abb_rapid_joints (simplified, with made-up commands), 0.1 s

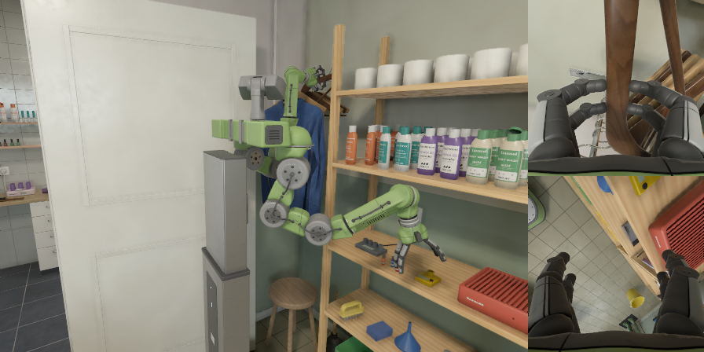R joints 40 -23 82 65 136 134 121, 443 -467 1080, 30 -13 -95, 84 -44 32, 126, tips 18 -74 147, 18 74 147, -18 74 147, -18 -74 147. L joints 11 66 78 33 29 -105 44, 592 315 1782, 97 26 1, 6 -17 -98, 25, tips 18 22 129, 18 -19 130, -18 -19 130, -18 22 130. Torso joints 801. Camera -483 -1066 1580, 45 87 -20, 89 -46 1
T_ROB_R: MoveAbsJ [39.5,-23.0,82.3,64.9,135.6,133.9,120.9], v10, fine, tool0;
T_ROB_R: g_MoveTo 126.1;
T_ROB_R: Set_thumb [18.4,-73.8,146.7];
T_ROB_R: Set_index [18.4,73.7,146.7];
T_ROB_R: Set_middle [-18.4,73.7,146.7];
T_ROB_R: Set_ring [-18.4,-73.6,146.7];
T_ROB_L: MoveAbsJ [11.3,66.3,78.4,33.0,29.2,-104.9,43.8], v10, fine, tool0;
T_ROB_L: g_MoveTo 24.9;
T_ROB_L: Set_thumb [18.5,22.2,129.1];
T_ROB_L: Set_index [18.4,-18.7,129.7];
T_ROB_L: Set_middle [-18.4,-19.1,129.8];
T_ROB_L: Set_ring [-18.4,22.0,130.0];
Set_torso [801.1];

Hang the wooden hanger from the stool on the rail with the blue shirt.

T_ROB_R: MoveAbsJ [39.5,-23.0,82.2,64.9,135.6,133.8,120.9], v10, fine, tool0;
T_ROB_L: MoveAbsJ [12.0,58.6,82.2,37.1,31.1,-106.2,38.6], v400, fine, tool0;
T_ROB_L: g_MoveTo 9.6;
T_ROB_L: Set_thumb [18.1,5.5,118.4];
T_ROB_L: Set_index [18.4,7.6,110.2];
T_ROB_L: Set_middle [-19.4,7.2,112.9];
T_ROB_L: Set_ring [-18.4,-6.4,114.4];
